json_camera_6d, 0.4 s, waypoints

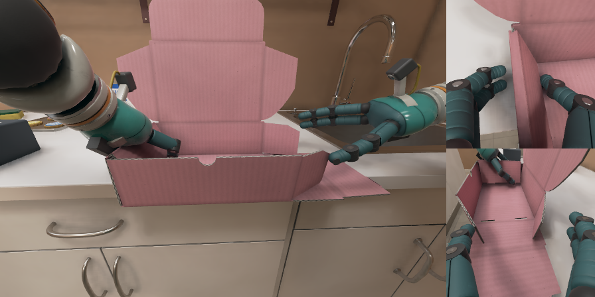R 175 -26 296, -93 25 27, 11 -51 86, 126, tips 0 -75 145, 12 74 146, -12 75 146. L -135 10 321, 8 37 92, 99 4 -10, 47, tips 0 36 145, 12 -28 146, -12 -27 147. Base. Head -3 24. Camera 1072, 0 -92 -40
{"right": {"position": [0.175, -0.026, 0.296], "rotation": [-0.353, -0.824, -0.444, 0.109, -0.507, 0.855], "gripper": 0.126, "thumb": [0.000, -0.075, 0.145], "index": [0.012, 0.074, 0.146], "middle": [-0.012, 0.075, 0.146]}, "left": {"position": [-0.135, 0.010, 0.321], "rotation": [0.071, -0.927, 0.367, 0.994, 0.036, -0.100], "gripper": 0.047, "thumb": [0.000, 0.036, 0.145], "index": [0.012, -0.028, 0.146], "middle": [-0.012, -0.027, 0.147]}, "base": [0.000, 0.000, 0.000], "head": [-0.047, 0.413]}

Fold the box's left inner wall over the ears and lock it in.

{"right": {"position": [0.178, -0.027, 0.304], "rotation": [-0.353, -0.824, -0.443, 0.109, -0.506, 0.855], "gripper": 0.105, "thumb": [0.000, -0.061, 0.146], "index": [0.012, 0.060, 0.147], "middle": [-0.012, 0.059, 0.147]}, "left": {"position": [-0.134, 0.015, 0.323], "rotation": [0.067, -0.928, 0.366, 0.995, 0.032, -0.099], "gripper": 0.045, "thumb": [0.000, 0.035, 0.145], "index": [0.012, -0.028, 0.146], "middle": [-0.012, -0.025, 0.147]}, "base": [0.000, 0.000, 0.000], "head": [-0.047, 0.413]}
